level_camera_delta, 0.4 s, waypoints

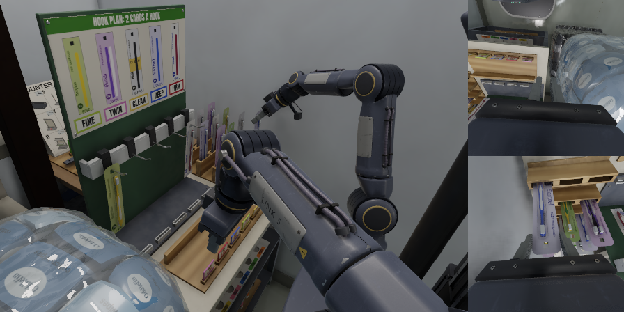R 134 482 1053, -55 77 33, -50 1 -87, 53. L 1 438 379, -18 98 10, -50 0 -86, 17. Base. Camera 721, 4 54 84, 100 -8 0

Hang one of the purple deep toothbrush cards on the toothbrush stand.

R481430473500500500493 L500500500 B499500500
